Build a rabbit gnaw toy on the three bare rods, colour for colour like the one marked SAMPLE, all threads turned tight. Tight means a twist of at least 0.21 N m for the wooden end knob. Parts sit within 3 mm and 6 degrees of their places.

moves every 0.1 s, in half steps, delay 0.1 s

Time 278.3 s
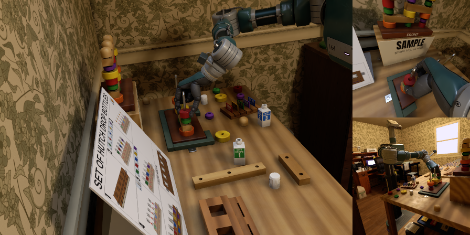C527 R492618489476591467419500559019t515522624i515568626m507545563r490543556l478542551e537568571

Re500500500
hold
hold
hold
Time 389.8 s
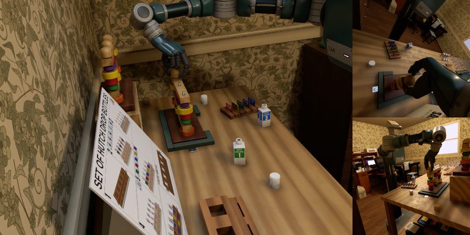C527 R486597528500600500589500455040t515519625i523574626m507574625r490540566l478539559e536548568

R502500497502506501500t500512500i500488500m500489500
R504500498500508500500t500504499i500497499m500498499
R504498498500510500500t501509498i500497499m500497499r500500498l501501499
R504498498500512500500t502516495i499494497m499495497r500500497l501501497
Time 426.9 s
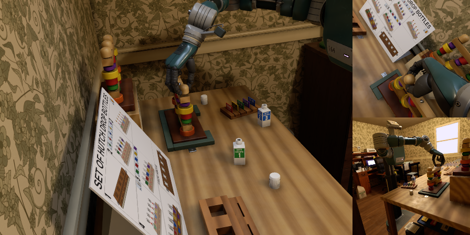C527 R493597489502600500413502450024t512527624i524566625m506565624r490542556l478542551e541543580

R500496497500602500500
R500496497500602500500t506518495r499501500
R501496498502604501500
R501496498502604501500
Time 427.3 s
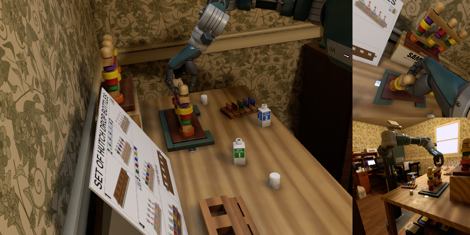C527 R492597489502600498402502519024t513527624i524566625m506565624r490542556l478542551e536541566

R501496498500602500500
R501496498500602500500
R501498498501602498500
R503498500501602498500
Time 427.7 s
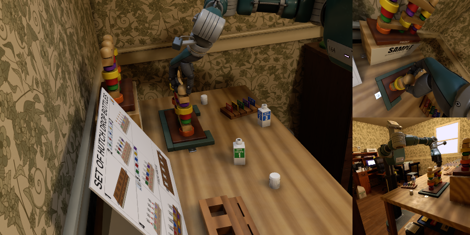C527 R492597489500600496438503578024t514526624i524566625m506565624r489543556l478542551e533543550

R503498500501602498500
R501496498500592500500
R500496500500556500500
R500496500500522500500
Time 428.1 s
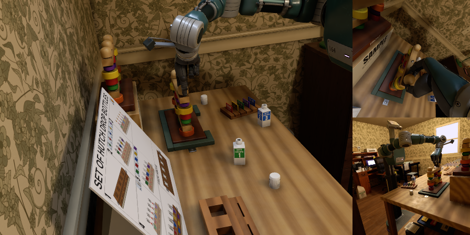C527 R493597489498600498502502600024t514527624i524566625m506565624r489543556l478542551e534540535

hold
hold
R502496501504496501500t503512497i499494498m500497499e505486489
R500496500507492500500t501503500i500498500m500499500
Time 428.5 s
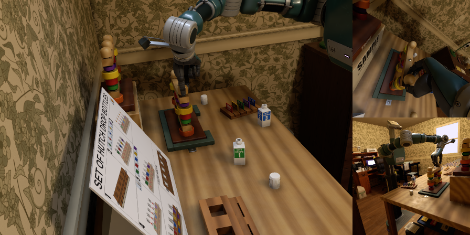C527 R492597489498600498511503599024t514526624i524566625m506565624r489543556l478542551e534539533

R500496500506486499500t500499500i500501500m500501500
R500496500503476500500t500499500i500501500m500502500e506478502
R502496501502438501500t500499500i500502500m500502500e507458527
R502496501502400501500t500498500i500503500m500502500
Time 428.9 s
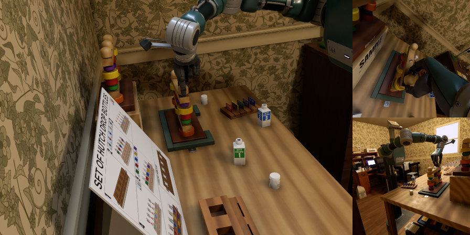C527 R492597489498600500502500600028t513524624i524567625m506567624r489543556l478542551e535535532

R503498502502378501500t501496500i500505500m500505500r500499502l500499501e508460582
R502498501500374500500t501495500m500505501r500500504l501497503
R503498500501374498500t501497500i500503500m500505501r500499504l500499504
R501498498503374500500l501499503
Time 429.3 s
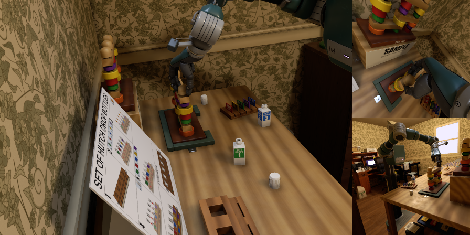C527 R492597489498600499431500573037t514520624i524572625m506571624r490542558l478541552e537527547

R501496498502374501500i500501500r501497504l501499505
R501496498500376503500r501498504e521524611
R503498500499388502500r500499505l500500504
R501498498500400500500r500500502
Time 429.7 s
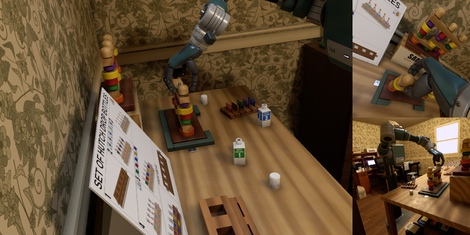C527 R492597489500600499400500493040t514519624i524574625m506574625r490540563l479539558e541529570

R501500498500408500500r500500501l500500501e513532551
R498500499500414500500
R498498499500420500500
R498498499500422500500e495540511
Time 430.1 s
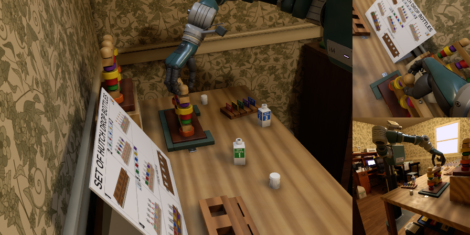C527 R493597489500600500431500427040t514519624i524574625m506574625r490540566l478539559e544537582

R501500498500420500500
R501500498500416500500
R504500498500412500500e476554468
R503500500500402500500
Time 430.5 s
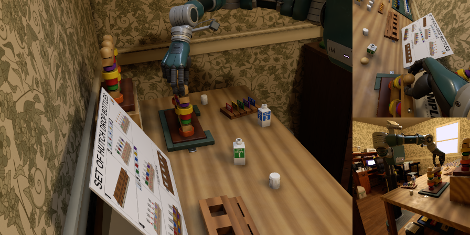C527 R492597489501600500481500402040t514519624i524574625m506574625r490540566l479539559e540546579

R504500498500390500500e467536419
R502500497500382500500
R503498495502376501500
R505500496502374501500e478502352
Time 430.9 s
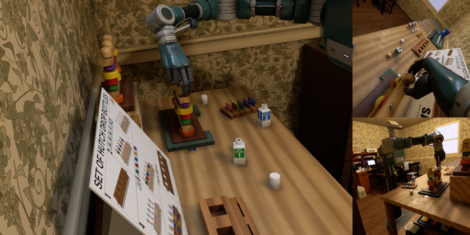C527 R492597489501600499545499411040t514519624i524574625m506574625r490540566l479539559e535551566

R507498497502378501500
R506496499502416501500
hold
hold
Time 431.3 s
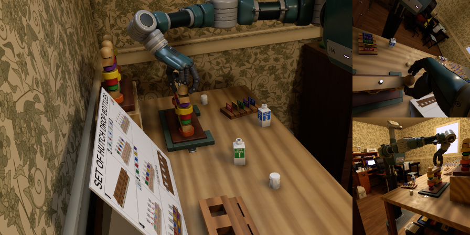C527 R493597488501600498595498469040t514519624i524574625m506574625r490540566l479539559e532551541

hold
hold
hold
R503500495t501505500i500496500m500495500
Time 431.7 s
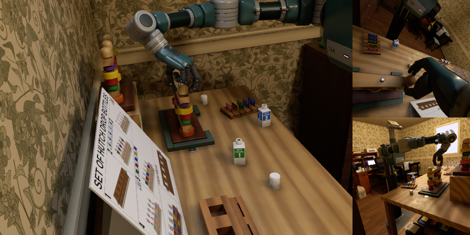C527 R492597489501600499596499471040t514519624i524574625m506574625r490540566l479539559e532551540

R503502495502504501500t501511500i500491500m500490500
R505502493502508501500t500512500i500489500m500489500
R505502496500510500500t500502500i499500500m500499500
R504500498500510500500t501508497i499501499m500499498r500501499l500500498
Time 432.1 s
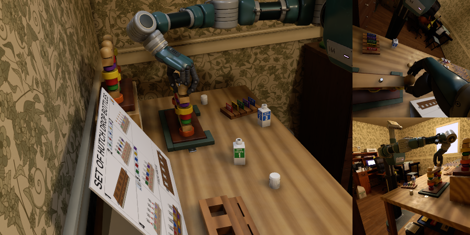C527 R492597489501600500595499469027t515525625i524566625m506566626r490540566l479539559e532551540

R504500498500512500500t502516495i499497498m499496497r500500497l501500497
R505500496500518500500t502518494i499493498m499493497
R506498499500524500500t502518495i499492498m500492497r500500497l501501497
R506498499500540500500m500492498r500500497
